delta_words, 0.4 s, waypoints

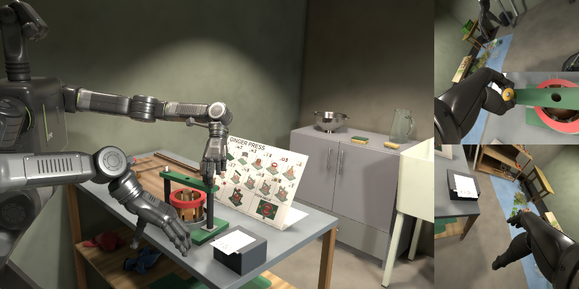R -125 444 702, 0 100 0, 100 0 -4, 96, tips 15 -12 123, 21 106 124, 4 106 125, -13 107 122, -28 104 102. L -18 431 1066, 0 100 1, 16 -1 99, 23, tips 19 -26 124, 25 -65 125, 6 -65 125, -10 -43 56, -22 -42 51. Base. Camera 1434, 0 28 96, 100 -1 0

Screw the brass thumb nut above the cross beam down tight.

R right 0t500500500 L left 1 up 1 away 1 tipaway 0 close 1t499501500i499499500m500498500r500500500l501501501 B500500500
